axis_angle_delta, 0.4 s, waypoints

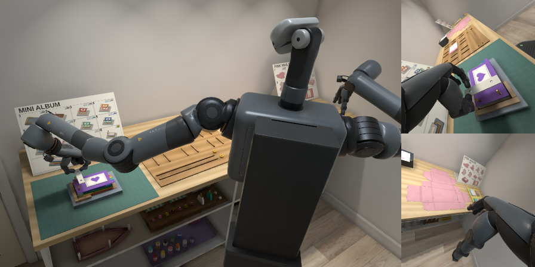R 538 -281 338, 0 0 -100, 100 0 0, 96, tips 17 -13 122, 29 106 123, 6 107 125, -18 107 121. L 62 732 98, 1 0 -100, -82 57 -1, 5, tips 17 -30 108, 25 -60 110, 6 -44 64, -14 -42 57. Base. Camera -700 115 847, 84 15 -52, 21 -97 7

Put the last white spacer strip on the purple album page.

right position: 0.0 0.0 0.0; rotation: -0.99 -0.15 -0.06 0.1
left position: -0.4 0.5 0.0; rotation: 0.60 0.80 0.02 0.5; gripper: 0.0; thumb: 0.1 -0.6 -0.2; index: 0.0 0.6 -0.3; middle: 0.0 0.0 0.0; ring: 0.0 0.1 0.0
base: 0.0 0.0 0.0
